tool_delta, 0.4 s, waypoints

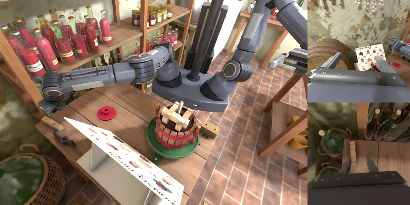R -413 569 467, -41 89 21, 45 0 90, 46. L 448 239 393, -81 7 -59, -57 14 81, 110. Base. Camera 1439, 5 72 69, 100 -7 0

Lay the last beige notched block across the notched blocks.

R470472528 L500500500
